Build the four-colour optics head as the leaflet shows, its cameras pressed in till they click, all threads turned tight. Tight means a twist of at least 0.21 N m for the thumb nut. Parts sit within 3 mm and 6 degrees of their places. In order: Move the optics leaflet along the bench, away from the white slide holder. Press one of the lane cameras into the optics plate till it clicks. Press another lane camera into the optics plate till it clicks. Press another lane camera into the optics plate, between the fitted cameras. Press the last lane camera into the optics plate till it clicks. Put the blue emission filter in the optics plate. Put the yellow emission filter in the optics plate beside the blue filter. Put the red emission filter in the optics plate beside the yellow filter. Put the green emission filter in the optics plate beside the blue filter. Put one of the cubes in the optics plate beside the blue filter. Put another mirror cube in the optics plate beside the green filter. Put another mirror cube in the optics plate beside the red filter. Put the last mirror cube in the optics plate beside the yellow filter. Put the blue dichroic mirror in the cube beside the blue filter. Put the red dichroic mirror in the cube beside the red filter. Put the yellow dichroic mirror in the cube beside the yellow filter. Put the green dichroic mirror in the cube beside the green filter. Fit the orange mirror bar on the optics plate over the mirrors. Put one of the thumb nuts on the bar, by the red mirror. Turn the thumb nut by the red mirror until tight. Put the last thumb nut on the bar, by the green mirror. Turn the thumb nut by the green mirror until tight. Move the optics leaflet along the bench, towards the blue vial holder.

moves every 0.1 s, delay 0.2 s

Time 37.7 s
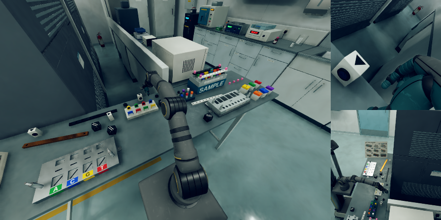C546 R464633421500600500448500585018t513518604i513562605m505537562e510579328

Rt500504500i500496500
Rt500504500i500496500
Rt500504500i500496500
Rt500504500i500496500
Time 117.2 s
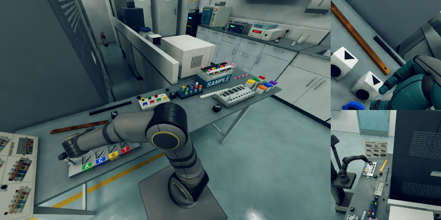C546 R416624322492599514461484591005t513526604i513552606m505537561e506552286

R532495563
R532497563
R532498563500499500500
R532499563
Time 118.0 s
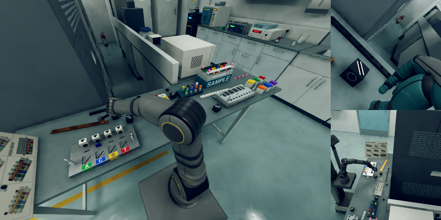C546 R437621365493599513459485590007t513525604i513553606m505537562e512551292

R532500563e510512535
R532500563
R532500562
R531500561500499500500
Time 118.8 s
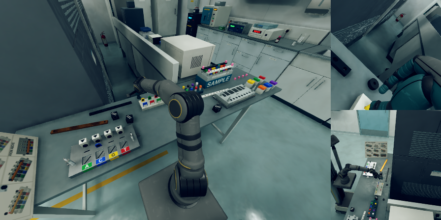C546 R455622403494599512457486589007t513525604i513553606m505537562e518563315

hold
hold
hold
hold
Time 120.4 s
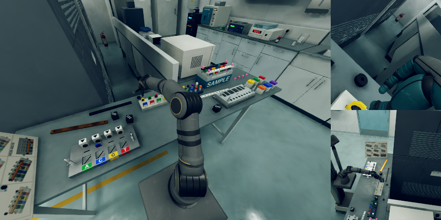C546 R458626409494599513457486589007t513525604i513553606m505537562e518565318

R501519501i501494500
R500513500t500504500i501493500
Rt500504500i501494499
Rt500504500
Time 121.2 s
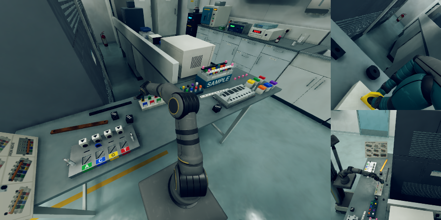C546 R457634409494599513456486589000t513531605i514545606m505537562e517567320

R501483500i501493498m500500497
R500469498m500500497
R498456494
R493451482m500500497
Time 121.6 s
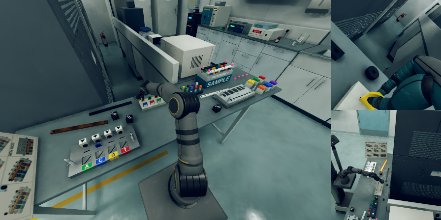C546 R457631409494599513456486589000t513531604i514544605m505537559e518566319

R488452468500501500500
R482461452e499475463
R478472442m500500498
R476483437499501499500
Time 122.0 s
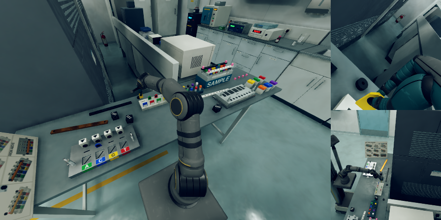C546 R455616402494599513457485589000t513531604i514543605m505537556e518559310

R475491434
R475496433
R475498433
R476499433
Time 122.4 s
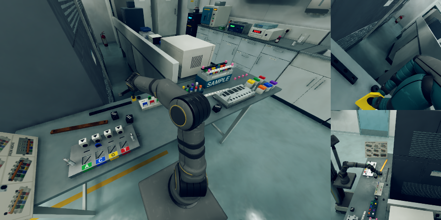C546 R447610381494599513457486589000t513531604i514543605m505537554e517552295

R476500434499501500500
R475501434
R475502434
R475506434500501499500
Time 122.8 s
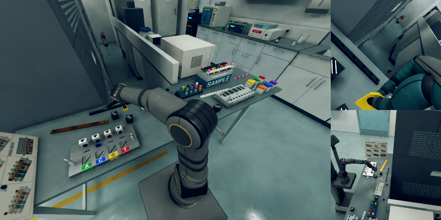C546 R438610356494599513458486590000t513531604i514543605m505537554e516549283

R476512435
R477521439
R480532447499501500500
R485539460
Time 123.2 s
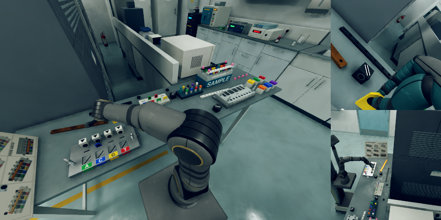C546 R431612336495599513459486590000t513531604i514543605m505537554e516548277

R491540476
R495532489
R499519496
hold
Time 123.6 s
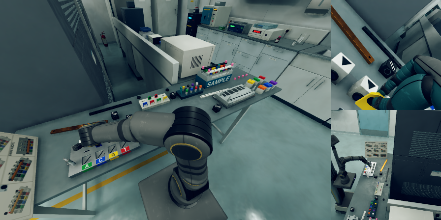C546 R426625323496599513460487591000t513531604i514543605m505537554e512549283

hold
R500500501
hold
hold
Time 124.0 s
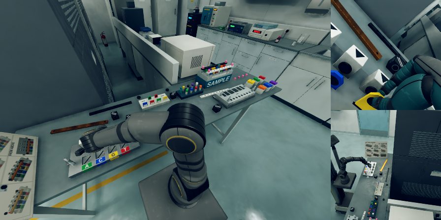C546 R426628323495599512460487591000t513531604i514543605m505537554e511550284

hold
R501500501501499501500
R501501502503499502500
R501502502
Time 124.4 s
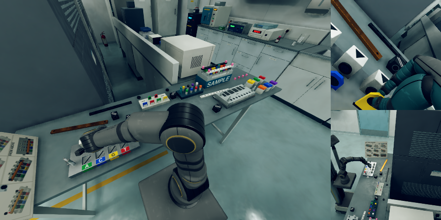C546 R426628323495599513460487590000t513531604i514543605m505537554e511550284

R500502502
R500503501
R501504501
R501504501
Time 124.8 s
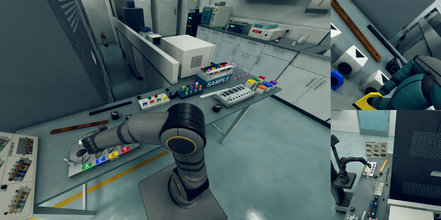C546 R426629323494599515459484590000t513531604i514543605m505537554e511550284

R501504501
R500505501
R500506501
R500506501
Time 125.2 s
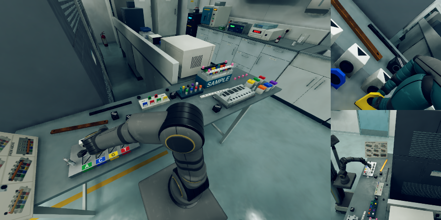C546 R426630323494599515459484590000t513531604i514543605m505537554e511550285

R501506501
R501506500
R501506500
hold
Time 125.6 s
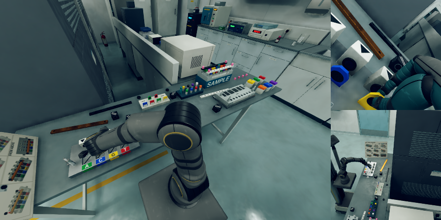C546 R426632323494599515459484590000t513531604i514543605m505537554e510550286

R501502501
hold
hold
hold
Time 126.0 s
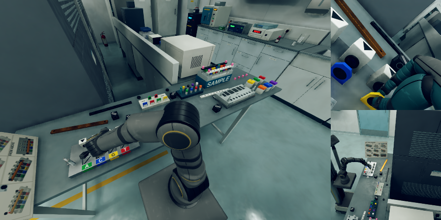C546 R426633323494599515459484590000t513531604i514543605m505537554e510551286

hold
R501501502
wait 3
R501500501t500503499i500497499
R501499501t499500500i500499500
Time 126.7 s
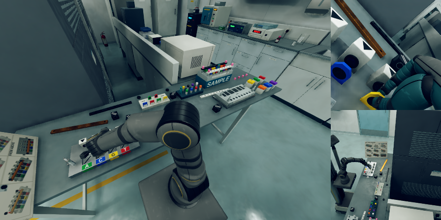C546 R426633323494599515459484590000t513531604i514543605m505537554e509551287

Rt500499500i500501500
Rt500498500i500502500
Rt500498500i500502500
Rt500497500i499504500
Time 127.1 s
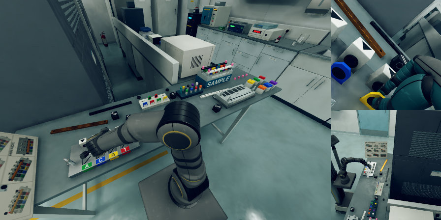C546 R426633323494599515459484590000t513529604i514543605m505537554e510551286

Rt500497500i499508500
hold
Ri499507499m500500502
Rt500501500
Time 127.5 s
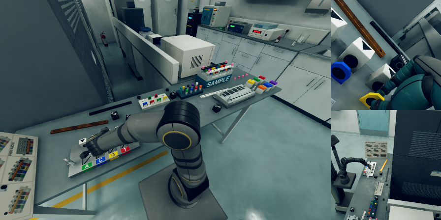C546 R427633323494599515459484590003t513526604i513548606m505537554e510551286

Rm500500506
hold
R500497501m500500504
R500489501
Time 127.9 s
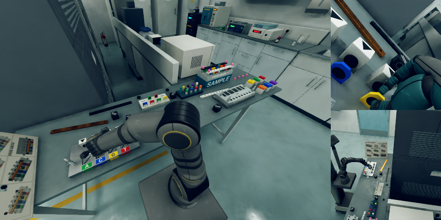C546 R426633323494599515459484590004t513527604i513551605m505536560e510551286

R501480503m500500501
R506475511m500500501
R513474522m500500501
R522478537m500500501
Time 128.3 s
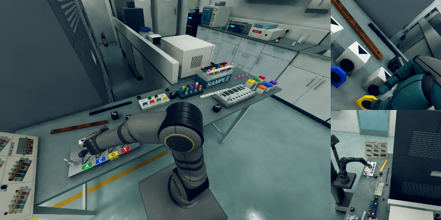C546 R427628324494599515459484590004t513527604i513552605m505536561e512550283

R528483548500499500500t500498500i500502500m500500501
R533489556
R534494559
R535497560
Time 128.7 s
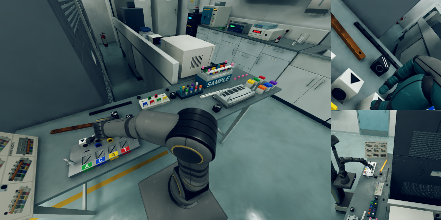C546 R436622340494599514458484589007t513526604i513553605m505536562e516548278

R535498560499500500500
R535499559
R535500559
R535500559
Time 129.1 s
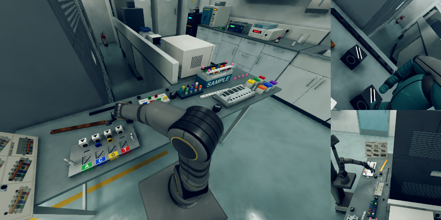C546 R447622360494599513458485590007t512525604i513554605m505537562e517549282

R535500560e508506532
R535500560
R535499560500499500500
R535499559
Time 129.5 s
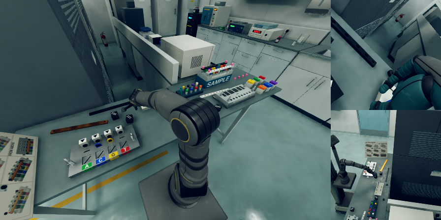C546 R458622380494599513458486590007t512525604i513554605m505537562e519551292

R535500559
R535500559
R535501558
R534501558500500500500
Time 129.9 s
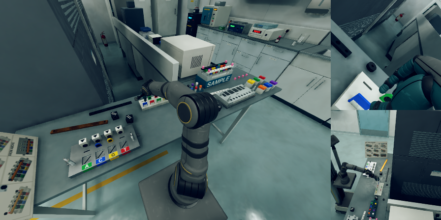C546 R468622397494599513457486589007t512525604i513554605m505537562e524556306

R533502555
R528504546500500500500
R521505534
R512503520
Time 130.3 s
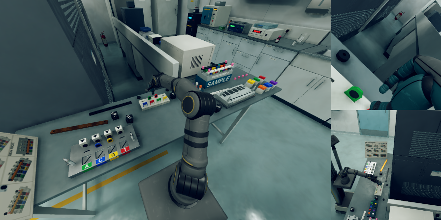C546 R479622417494599512457487589007t512525604i513554605m505537562e529565318

hold
hold
hold
hold
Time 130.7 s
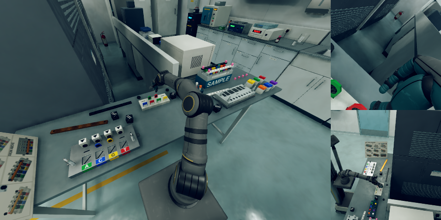C546 R481623420494599512457486589007t512525604i513554605m505537562e530569322

R500500500
hold
R499500499
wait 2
R500499500
hold
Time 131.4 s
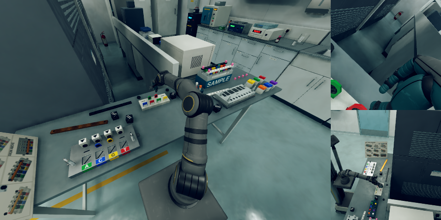C546 R481623420494599513457486589007t512525604i513554605m505537562e530569322

hold
R500501500
R501507501
R503515501
R503520501
R502522500500499500500t500502500i500499500
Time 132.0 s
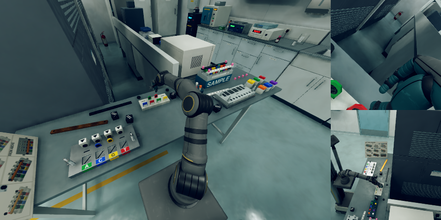C546 R481624420494599513457486589007t512525604i513554605m505537562e530569322

R501521500t500504500i500496500
R500519500
R500513500t500504500i500496500
Rt500503500i500496500
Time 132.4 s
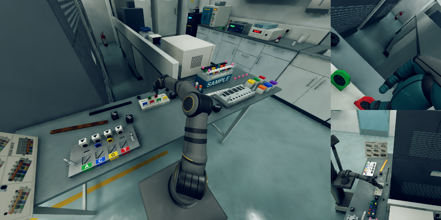C546 R482632420494599512456486589003t513528604i513551605m505537562e530571323

Rt500503500i500496500
Rt500503500i500496500
Rt500503500i501496500
Rt500504500i501495500
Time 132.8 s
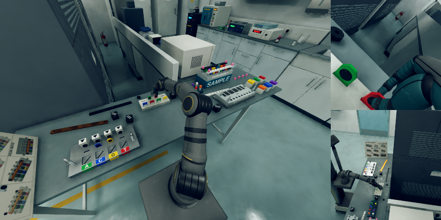C546 R481634420494599512456486589000t513531604i513547605m505537562e530571324

Rt500501499i500498499
Rt501505498i501494497m500500498
Rt501505498i501493497m500500497
Rt501509498i502492497
